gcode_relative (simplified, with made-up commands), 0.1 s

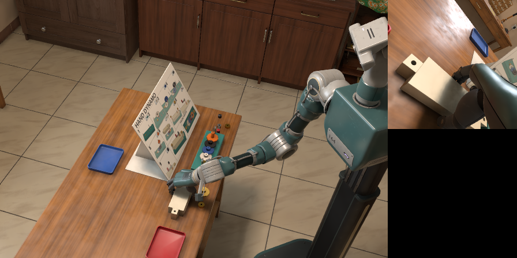R 511 -266 26, -9 -13 -99, 77 -64 1, 68, tips 15 4 125, 24 87 125, 6 88 125, -10 40 66, -21 39 59. Base. Camera 983 747 1481, -31 -64 -70, -92 39 6

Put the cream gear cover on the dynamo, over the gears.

G91 G1 X0.0 Y0.0 Z0.0 A0.0 B0.0 C0.0 S42.3
M100 (thumb) 0.1 1.6 0.0
M100 (index) 0.0 3.0 0.0
M100 (middle) 0.0 -0.9 0.0
